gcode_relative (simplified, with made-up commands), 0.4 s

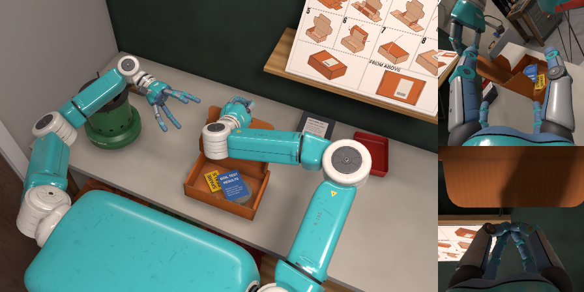R 529 -23 1186, 94 0 -35, 25 70 66, 5, tips 0 -9 124, 9 0 123, 0 9 123, -9 0 123. L 487 162 1111, -26 -93 -27, -96 27 0, 126, tips 0 73 123, 73 0 123, 0 -73 123, -73 0 123. Base. Camera -163 -227 1945, 56 23 -80, 39 -92 1

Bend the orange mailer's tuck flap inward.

T1 G91 G1 X11.1 Y-0.3 Z-8.6 A0.0 B0.0 C0.0 S3.7
